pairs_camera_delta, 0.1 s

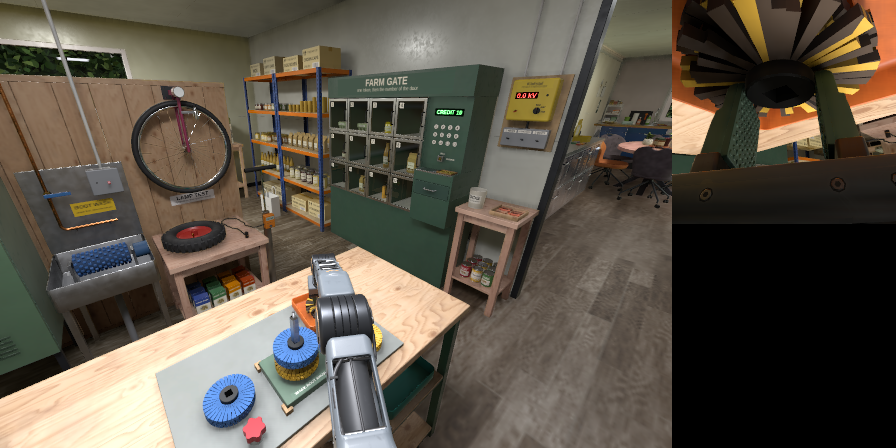R -48 256 968, -6 70 71, -99 6 -14, 41. Base. Camera 691, 0 -91 -40

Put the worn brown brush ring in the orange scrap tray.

position x=+0 y=+0 z=-1 rotation rx=+0.0 ry=-0.1 rz=+0.0 grip=+21 | base forward=+0 left=+0 turn_left=+0.0
